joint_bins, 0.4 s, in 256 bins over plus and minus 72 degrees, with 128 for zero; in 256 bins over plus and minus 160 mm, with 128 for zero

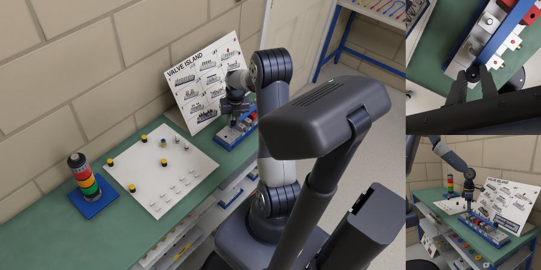R joints 32 39 91 -1 50 6, 436 -238 896, 0 -1 -100, -61 -79 1, 23. Torso joints 498. Base. Camera -132 506 1904, 46 -46 -76, -71 -71 0

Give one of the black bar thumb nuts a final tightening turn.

128 128 128 129 127 198 0 128 128 128 128
